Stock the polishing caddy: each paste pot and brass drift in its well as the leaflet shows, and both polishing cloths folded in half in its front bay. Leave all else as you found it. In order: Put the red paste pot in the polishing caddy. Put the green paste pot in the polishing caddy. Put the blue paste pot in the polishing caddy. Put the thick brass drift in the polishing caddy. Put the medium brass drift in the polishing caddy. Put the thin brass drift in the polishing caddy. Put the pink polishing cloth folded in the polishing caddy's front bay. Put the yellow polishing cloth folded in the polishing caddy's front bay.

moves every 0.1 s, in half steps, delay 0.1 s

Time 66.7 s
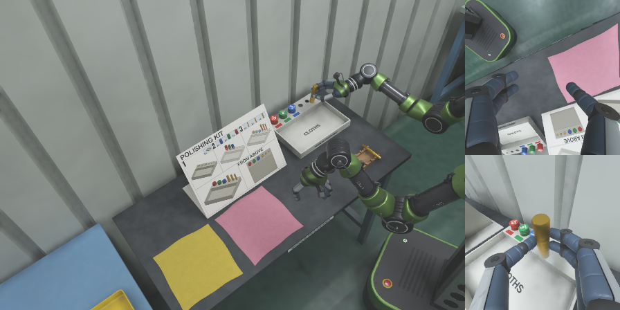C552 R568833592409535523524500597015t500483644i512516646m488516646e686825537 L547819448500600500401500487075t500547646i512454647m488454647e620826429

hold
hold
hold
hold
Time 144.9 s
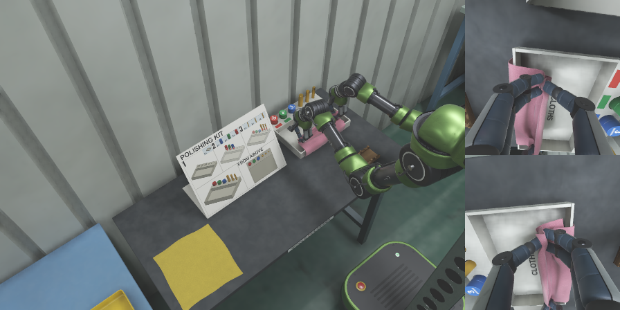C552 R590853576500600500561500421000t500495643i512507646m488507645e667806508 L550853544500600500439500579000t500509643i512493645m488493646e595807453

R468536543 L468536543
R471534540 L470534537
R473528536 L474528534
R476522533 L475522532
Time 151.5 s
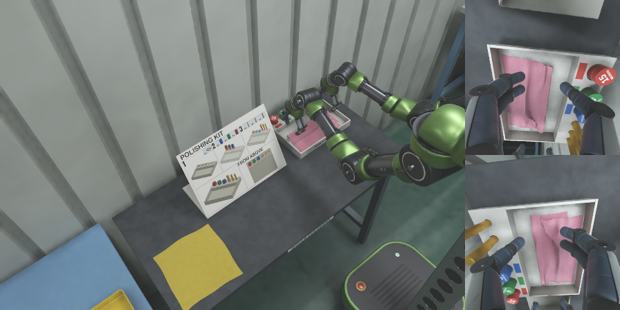C552 R583844585500600500561500421056t500463646i512536647m488535647e659799516 L542845554499600501439499580055t500537645i512465647m488464646e590800463

R577480392 L572478392498502499500
R580500384 L577498385
R581514383 L580512384
R581518383498502499500 L580518384
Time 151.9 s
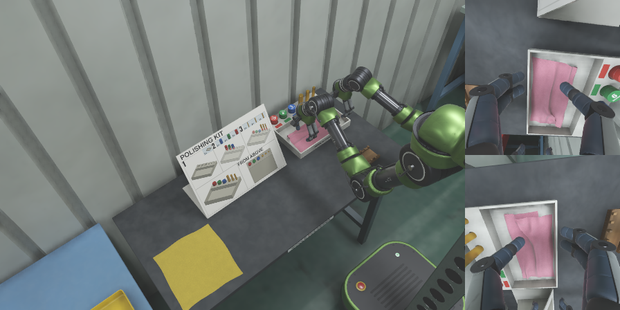C552 R594840569500600501561501421056t500463646i512536647m488536647e669808505 L553841538499600501440499580055t500537645i512464647m488464646e597809450

R580516384 L578514384499500497500
R578510388 L575508386
R568502401 L566500400
R555496420 L555496420
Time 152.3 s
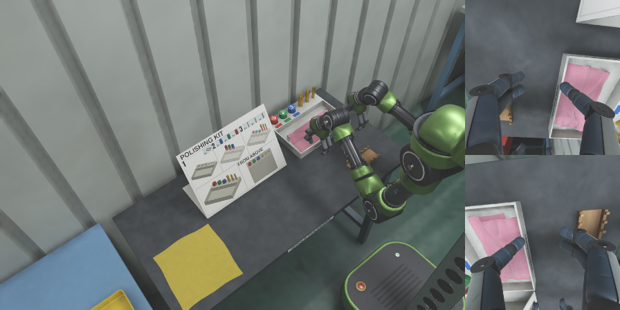C552 R606843552499600500560501420056t500463646i512536647m488536647e682815492 L565843521500600501440499580055t500537645i512464647m488464646e606816433

R536496448 L536496448
R521498472
hold
R503500497500500500500
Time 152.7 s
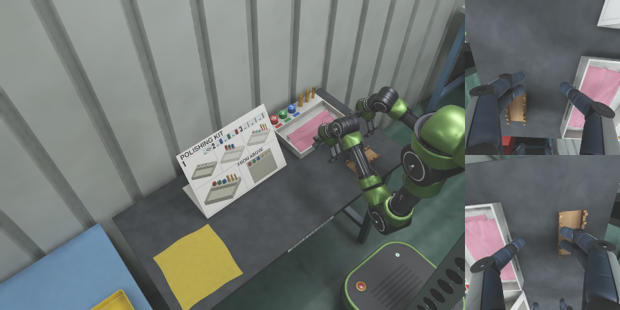C552 R612842543500600500560500420056t500463646i512536647m488536647e690817486 L570842513500600500440500580055t500537645i512464647m488464646e610818423

R501498498
L502498496
hold
B500503500
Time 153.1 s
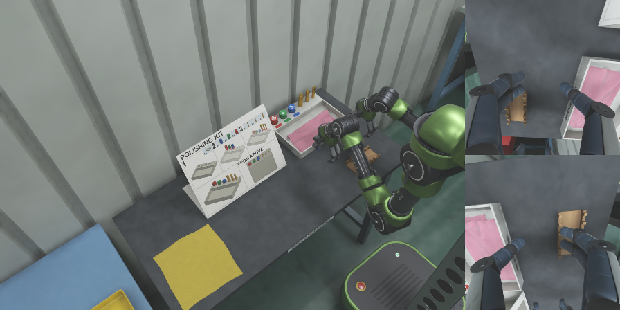C552 R612842543500600500560500420056t500463646i512536647m488536647e691817486 L570842512500600500440500580055t500537645i512464647m488464646e610818423

B500508500
B499514500
B499519499
B498525499
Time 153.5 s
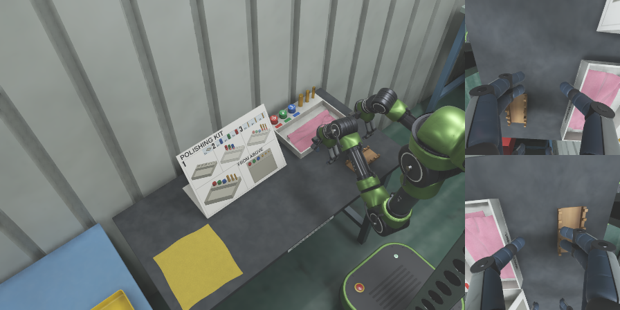C552 R609842541499600500560500420056t500463646i512536647m488536647e688817484 L568842510500600500440500580055t500537645i512464647m488464646e608818421

B498531499
B498537500
B498541500
B497546499
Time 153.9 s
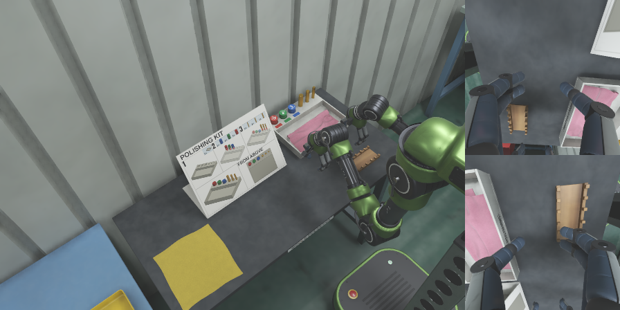C552 R599842532499600500560500420056t500463646i512536647m488536647e679817476 L557842501500600500440500580055t500537645i512464647m488464646e598818413

B497550499
B497555499
B496558499
B496562499
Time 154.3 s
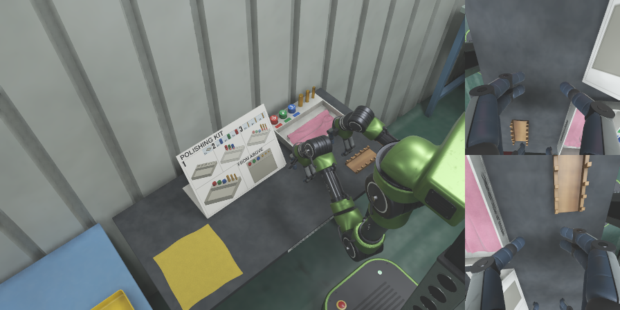C552 R583842519500600500560500420056t500463646i512536647m488536647e663817463 L541842488500600500440500580055t500537645i512464647m488464646e583818400

B496565499
B496568499
B496570499
B496572499
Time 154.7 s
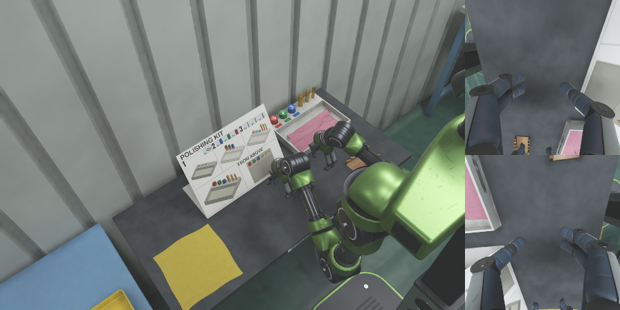C552 R565842504500600500560500420056t500463646i512536647m488536647e643817446 L523842473500600500441500581055t500537645i512464647m488464646e562818383

B496574498
B495575498
L501498498 B495575499
B495574499
